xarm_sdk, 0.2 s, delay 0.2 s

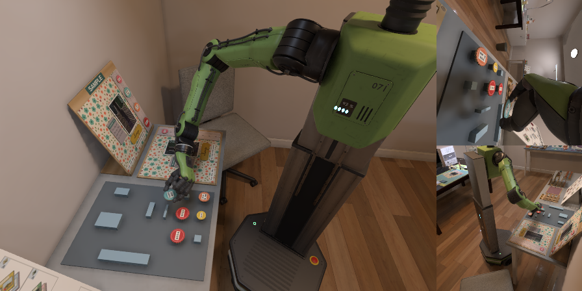R 348 -380 86, 78 -18 -60, 25 97 4, 25, tips 15 18 124, 15 73 125, 6 44 66, -10 42 59. Base. Camera 652 -13 761, -61 -39 -69, -57 82 4
arm.set_servo_cartesian([348.0, -379.6, 86.5, 175.8, 52.9, 162.1])
arm.set_gripper_position(226)
arm.move_thumb(15.0, 18.1, 124.1)
arm.move_index(15.0, 73.0, 125.3)
arm.move_middle(5.9, 44.2, 66.3)
arm.move_ring(-9.6, 41.5, 59.2)
base.move(0.0, 0.0, 0.0)

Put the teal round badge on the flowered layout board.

arm.set_servo_cartesian([347.5, -380.2, 86.0, 175.8, 52.9, 162.1])
arm.set_gripper_position(89)
arm.move_thumb(15.2, 23.7, 123.3)
arm.move_index(15.5, 67.7, 124.4)
arm.move_middle(6.0, 44.2, 66.2)
arm.move_ring(-9.6, 41.6, 59.1)
base.move(0.0, 0.0, -7.6)
